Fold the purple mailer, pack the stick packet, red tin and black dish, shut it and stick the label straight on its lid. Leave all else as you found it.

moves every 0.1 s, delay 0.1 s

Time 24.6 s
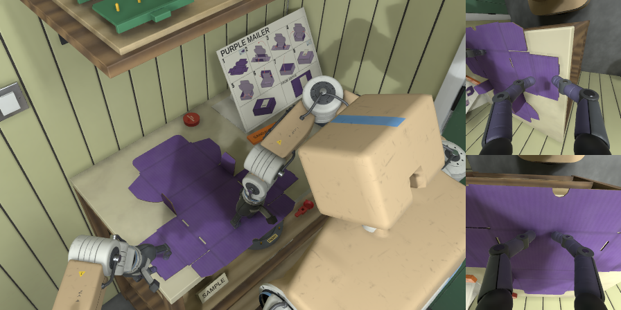C548 R507758425486598517426501433026t500479646i500521647e552661442 L453746382526587541431546445027t500522646i500479646e435675300

L511500488
R504503497 L511499488
L511499489
R504503497 L511500489
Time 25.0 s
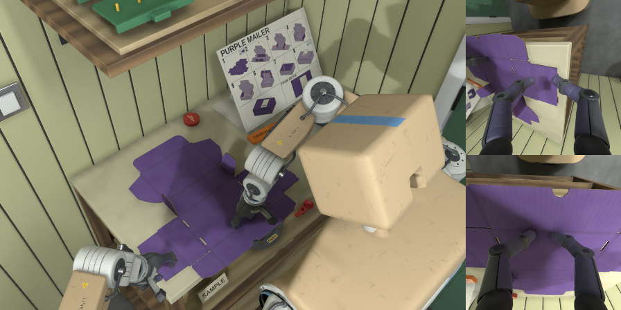C548 R508758424486598517426501433026t500478646i500521647e552661442 L457747377526587541431546445027t500522646i500479646e436676295

L511500489
R504503497 L510500489
L509499490
L509499491
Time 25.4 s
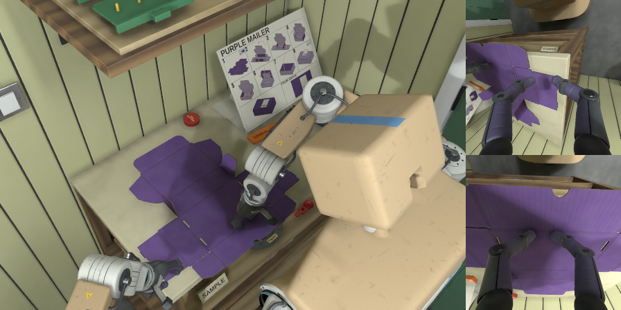C548 R508758424486598517426501433027t500478646i500522647e552661442 L461747373526587541431547445027t500522646i500479646e436676291

L509500492
L508500491
R504503497 L507499492
Rt500498501 L507499493
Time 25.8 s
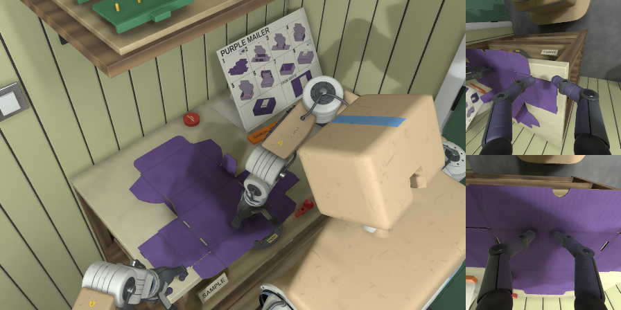C548 R508758424486598517426501433027t500478646i500522647e552661442 L464747369526587541431547445027t500522646i500479646e437676288

L506499494
L505499495
hold
Ri500503501 L503499499
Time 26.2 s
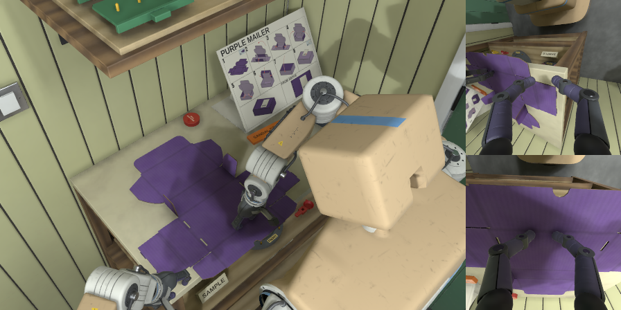C548 R508758424486598517426501433027t500478646i500522647e552661442 L466748366526587541431547445027t500522646i500479646e438676286

hold
Ri500502501
R503501498
R501489501
R499476505t500499500
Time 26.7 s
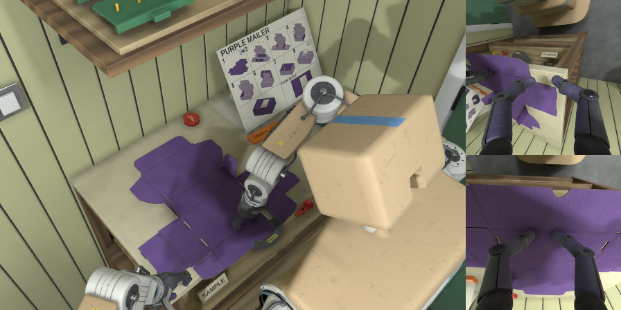C548 R509758423486598516426501433029t500477647i500523647e552661442 L466748366526587541431547445027t500522646i500479646e438677285

R496469511t500501500i500499500
R495469517499499501500t500502499i500498499
R495473531499499502500
R496477543499500504500
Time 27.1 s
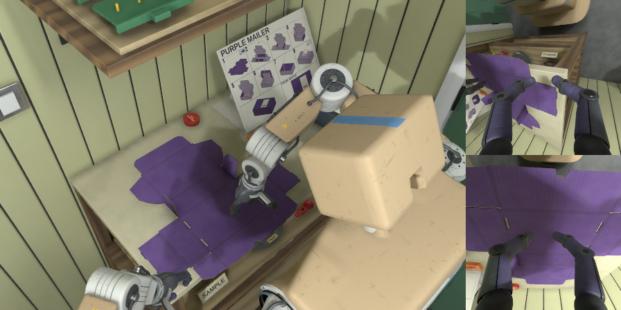C548 R506746429485598515427499432028t500478646i500522647e556654445 L466748366526587541431547445027t500522646i500479646e438677285

R497480554500500505500e526489522
R497482560500499506500
R496485560500499506500
R494489556500499505500
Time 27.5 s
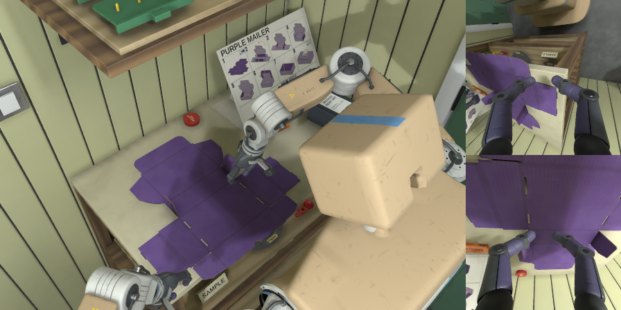C548 R504738452478597514427494432027t500478646i500522647e566650454 L466748366526587541431547445027t500522646i500479646e438676285

R491495545500499503500
R489503532500500502500
R489512521
R492520514
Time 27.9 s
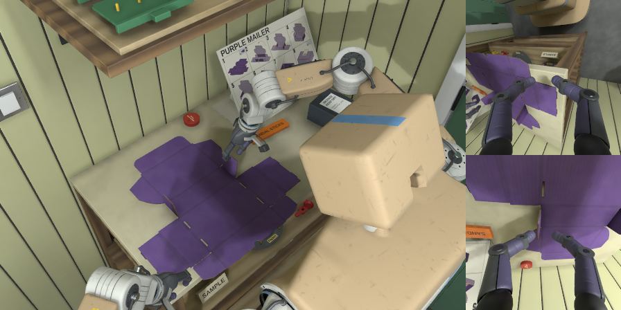C548 R499738470475596513428490431027t500478646i500522647e570652458 L466748366526587541431547445027t500522646i500479646e438677285

R495523509
R498522504
R499518501
R500515501
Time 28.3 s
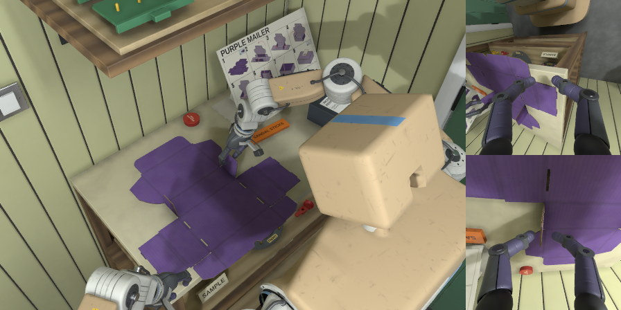C548 R496748473474596513428490431027t500478646i500522647e566659457 L466748366526587541431547445027t500522646i500479646e438677285

R501508500
hold
R502499499
hold
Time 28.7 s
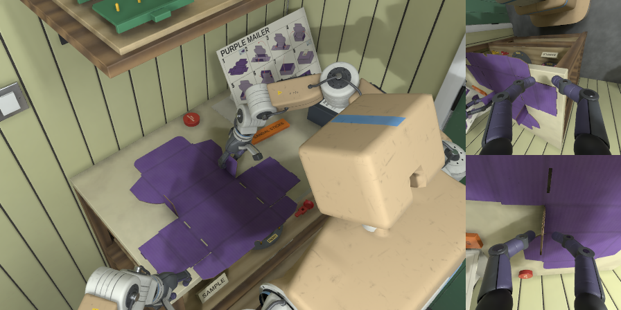C548 R496751473474596513428490431027t500478646i500522647e565662457 L466748366526587541431547445027t500522646i500479646e438677285

hold
hold
R502499501
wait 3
Rt500504500i500495500
hold
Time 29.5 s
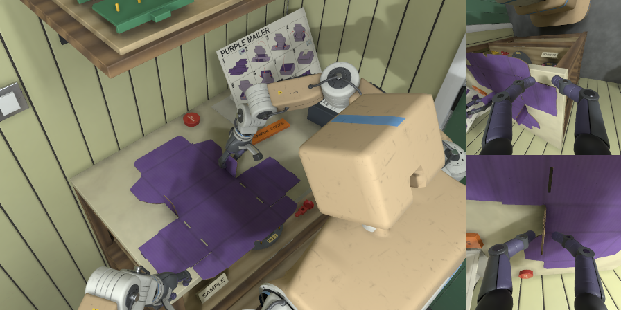C548 R496751474474596513428490431027t500478646i500522647e565662457 L466748366526587541431547445027t500522646i500479646e438677285

Rt500504500i500495500
Rt500504500i500495500
Rt500504500i500495500
Rt500504500i500495500
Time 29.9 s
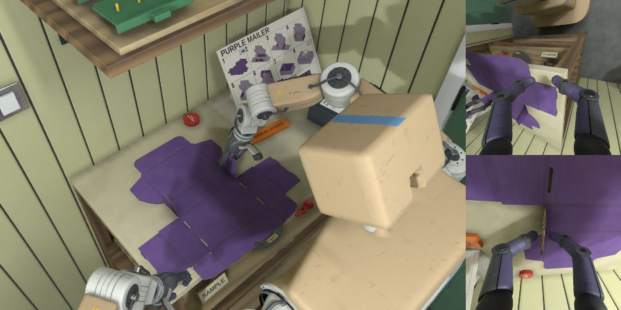C548 R496751474474596513428490431016t500483646i500516647e565662457 L466748366526587541431547445027t500522646i500479646e438677285

Rt500505500i500495500
Rt500505500i500495500
Rt500505500i500495500
Rt500505500i500495500
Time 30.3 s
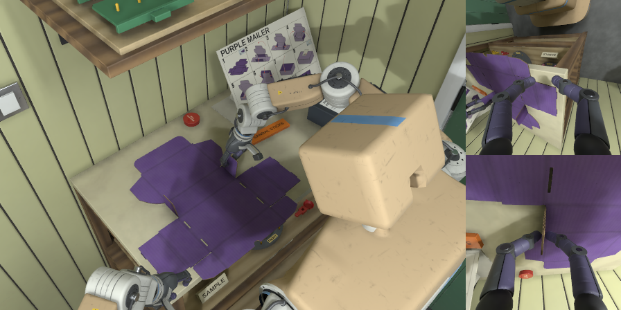C548 R496751474474596513428490431004t500489646i500510647e565662457 L466748366526587541431547445027t500522646i500479646e438677285

R505498496t500501500i500499500e501497500
R510498490t500505497i500490495e506493503
R515499486t500511494i500481490
R516499484t500515492i500477487
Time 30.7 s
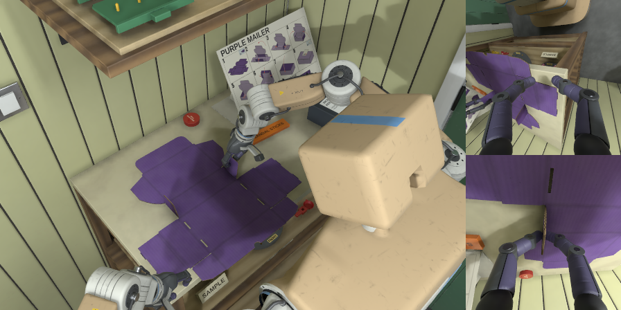C548 R498751472474596514428490431000t500492646i500508647e567661458 L466748366526587541431547445027t500522646i500479646e438677285

R516499484500499500500
R516498484t500515493
R516498484i500478488
R515499484
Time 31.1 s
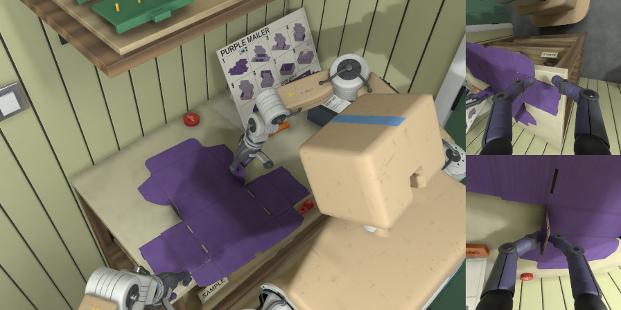C548 R504751466474596514429490431000t500493645i500507646e571659461 L466748366526587541431547445027t500522646i500479646e438677285

R512499488
hold
hold
R501499499
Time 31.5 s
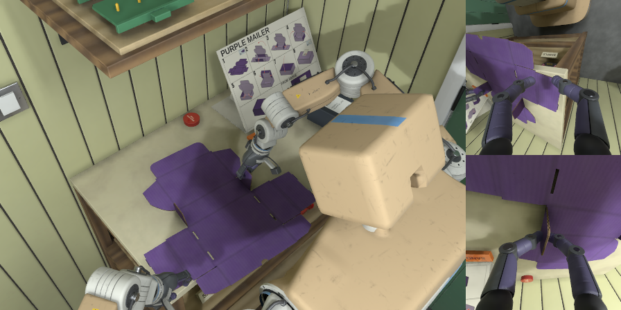C548 R508751461474596514429490431000t500493645i500507646e574658462 L466748366526587541431547445027t500522646i500479646e438677285

hold
R502499499500498500500t500521488i500469480
R502499500500496500500t500523486i500466477
R502499500500494500500t500524486i500465476
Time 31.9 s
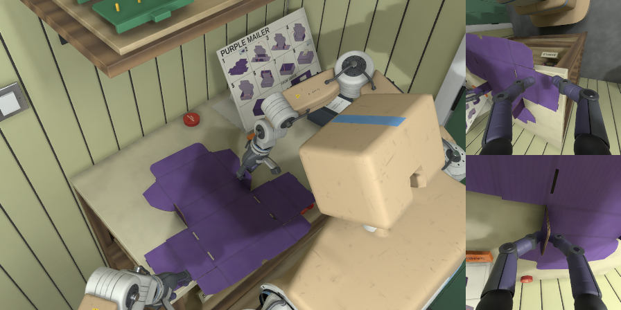C548 R508751461474596513429490430000t500493645i500507646e574658462 L466748366526587541431547445027t500522646i500479646e438677285

R503498499500492500500
R503498499500491500500t500523486
R502499499500492501500
R502499499500495501500
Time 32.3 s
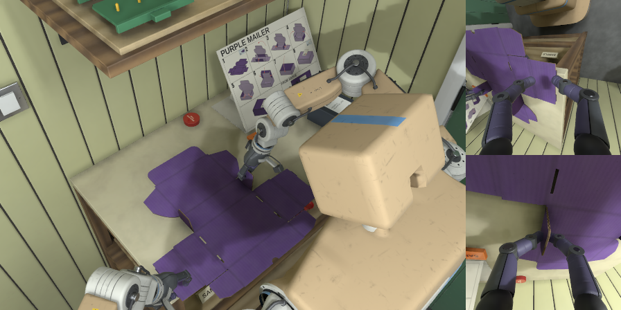C548 R509751460473596511437491423000t500494645i500507646e575658463 L466748366526587541431547445027t500522646i500479646e438677285

R502499499500498500500
hold
hold
hold
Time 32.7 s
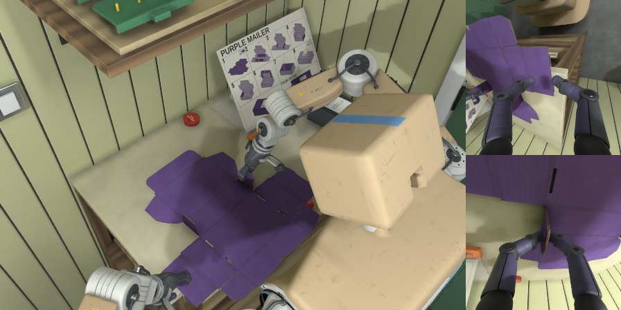C548 R509751460472596509441490420000t500494645i500507646e576658464 L466748366526587541431547445027t500522646i500479646e438677285

Rt500512494i500480490 L502499500
Rt500499500i500499500 L503499500
Rt500498500i500502500 L505499499500499500500
R502496500t500497500i500504500 L505500499500498500500
R502485500t500490500i500511500 L505500500500498500500
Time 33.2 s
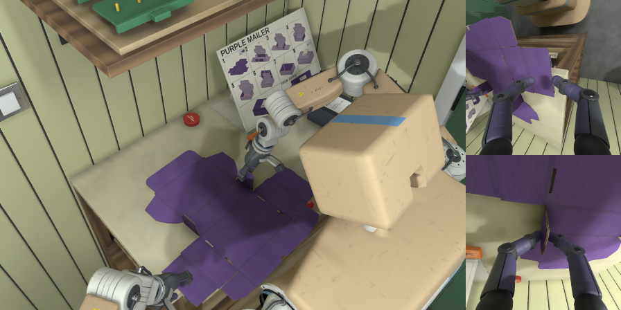C548 R509751460472596509440490420001t500491646i500509647e576658464 L467748366526587541431547444027t500522646i500479646e438677285

R501473500t500486500i500513500e503481496 L506500500500498500500
R501471497t500491500i500510500e500481494 L506499499500498500500
R501477491500501498500i500505500 L506500499500498500500
R501490471501506493500 L506501500500498500500
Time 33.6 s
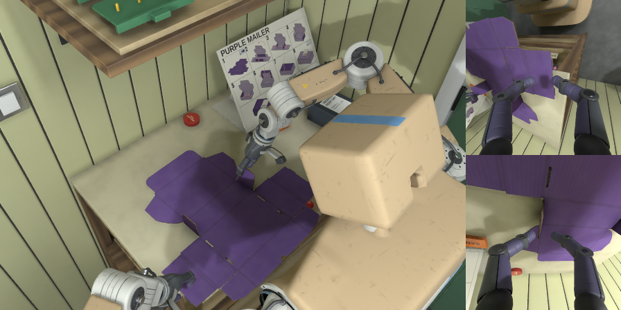C548 R509741459472596509440490420025t500479646i500521647e577652463 L469748366525587542433547442027t500522646i500479646e438677285

R501499452502510490500 L506501500
R504511446502508491500 L505501499500499501500
R507520453501504495500 L504501499500498501500
R508527464 L505501501
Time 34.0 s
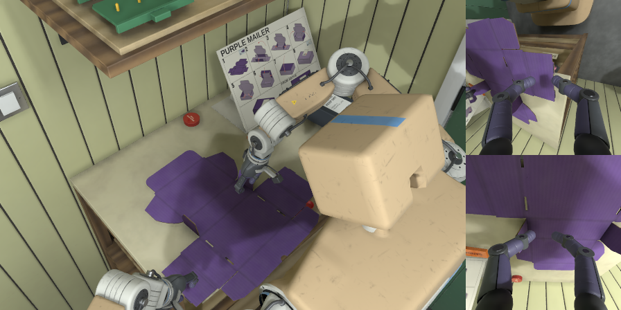C548 R510743441485598514432500427026t500479646i500521647e566650454 L470750366524588542434546441027t500522646i500479646e438678286

R507530475e484518491 L504502502
R504525487 L503507501
R502518495 L502513500
R501513500 L502517500e499504502
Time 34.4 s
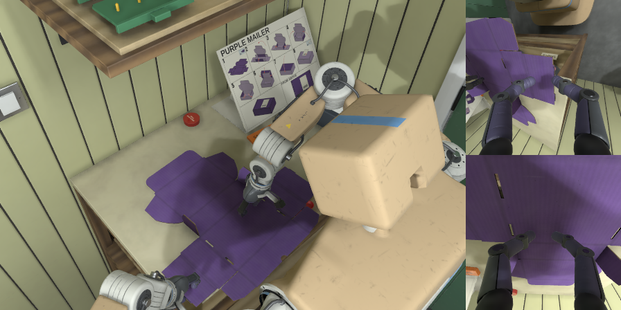C548 R511755432485598514431500428026t500479646i500521647e559657449 L471752366523588542434546440027t500522646i500479646e438679287

R502511500 L502519500e500507504
R502508500 L502515501e500508503
R501505500 L503510502e500507505
Rt500500501 L507505507e498505511
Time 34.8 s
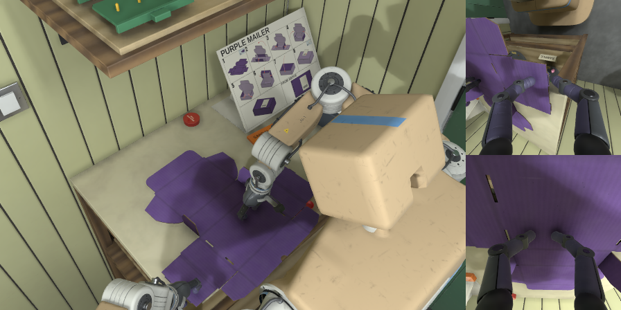C548 R511758432485598514431500427026t500479645i500521646e558660450 L472760366523588542434546440027t500522646i500479646e438682288

R502505501500500500500t500501500i500497500 L510501512e496503516
Rt500505499i500492498 L512498514500500500500
Rt500509497i500486495 L512495513t500499500i500500501
Rt500510497i500485495 L509486511t500492498i500506499
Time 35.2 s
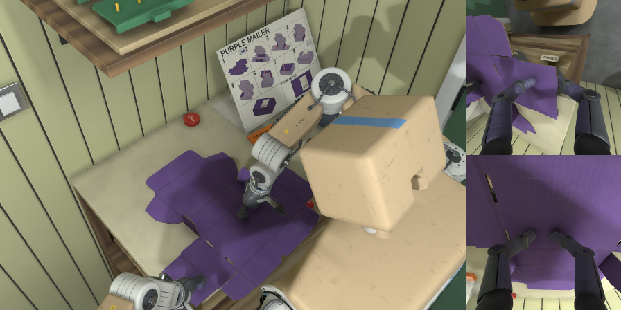C548 R511758432485598515431501427021t500479645i500517645e557660449 L475760371523587542435546440030t500526646i500480645e436683294

Rt500498502i500507503 L506477509t500486496i500515495
Rt500494503 L504471510t500485495i500521492
Rt500492504 L503469512t500493498i500510496
Rt500493504i500509503 L504469516t500497500i500502501
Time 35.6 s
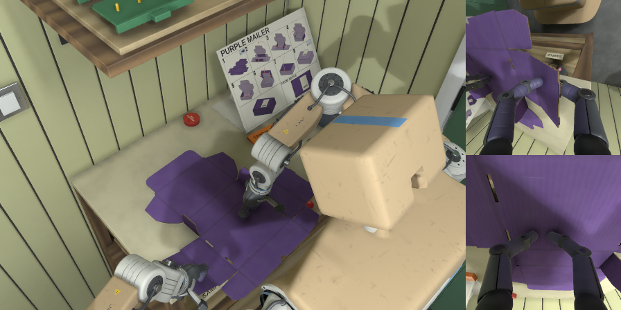C548 R511759432485598515431501428016t500482644i500515645e557660449 L477751375523587543435547440003t500513643i500494641e435680298

Rt500493503i500509502 L506470519t500499501i500496503
Rt500492503i500509502 L508472522t500500501
Ri500508502 L510474525t500509503i500486504
Rt500491503i500508502 L513476527t500510502i500487503
